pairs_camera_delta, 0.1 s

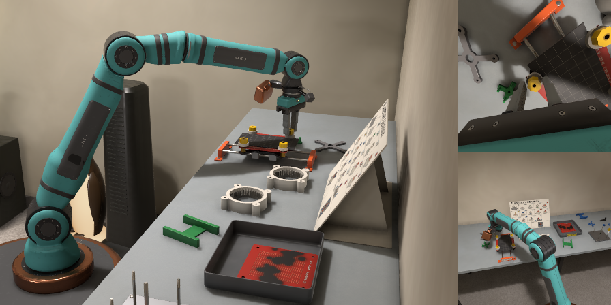R 209 -79 1911, -1 93 36, -64 27 -72, 34. Base. Camera 687, 2 -94 -35

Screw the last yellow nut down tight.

position x=+0 y=+0 z=+0 rotation rx=+0.2 ry=-22.3 rz=-8.2 | base forward=+0 left=+0 turn_left=+0.0
